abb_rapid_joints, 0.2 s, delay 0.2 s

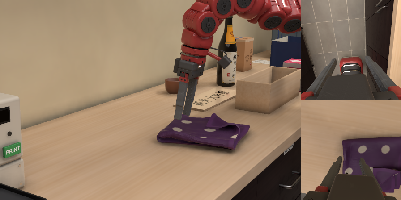R joints -4 14 31 13 39 -33 52, 540 -514 80, 6 -14 -99, -99 -10 -5, 47. L joints 10 34 -22 -3 8 -29 33, 658 -49 202, 0 0 -100, 0 -100 0, 80. Torso joints 805. Camera 1584 58 407, -82 -52 -24, -54 84 1
T_ROB_R: MoveAbsJ [-4.0,13.7,31.2,12.8,39.2,-33.2,51.7], vmax, fine, tool0;
T_ROB_R: g_MoveTo 47.3;
T_ROB_L: MoveAbsJ [9.6,33.8,-21.6,-2.5,7.6,-29.4,32.9], vmax, fine, tool0;
T_ROB_L: g_MoveTo 80.0;
Set_torso [805.3];

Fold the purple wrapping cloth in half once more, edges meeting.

T_ROB_R: MoveAbsJ [4.1,12.7,31.6,15.5,46.3,-35.1,71.2], vmax, fine, tool0;
T_ROB_R: g_MoveTo 50.3;
T_ROB_L: MoveAbsJ [9.7,33.7,-21.6,-2.5,7.6,-29.4,32.8], vmax, fine, tool0;
